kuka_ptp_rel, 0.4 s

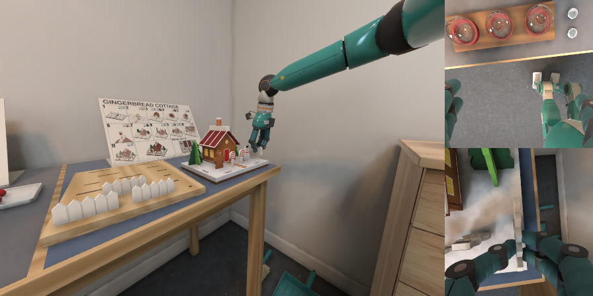R joints 107 96 -88 86 -84 64 -82, 576 -500 63, 24 -6 -97, 12 -99 9, 0, tips 0 -9 145, 12 8 146, -12 7 146. L joints 128 104 -59 120 -55 113 -35, 355 323 296, 0 0 -100, 0 -100 0, 126, tips 0 75 145, 12 -74 147, -12 -74 147. Torso joints 353. Base. Head -34 10. Camera 168 -52 171, 81 -55 -18, -56 -83 0

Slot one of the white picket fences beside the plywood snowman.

R: PTP_REL {A1 -0.71, A2 -0.01, A3 -0.03, A4 0.16, A5 0.00, A6 -1.12, A7 -1.47}
